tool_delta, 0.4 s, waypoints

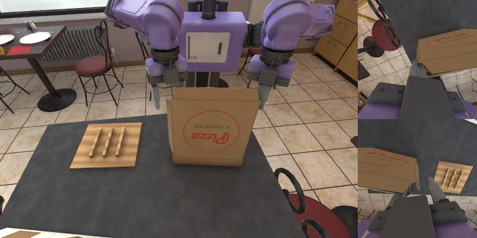R -39 343 403, -1 99 -12, -94 -5 -35, 58. L 216 343 386, -1 99 -12, -89 5 46, 2. Base. Camera 1455, -2 72 69, 100 3 0

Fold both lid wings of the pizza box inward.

R500498455499500497500 L500500500500500500498 B500500500
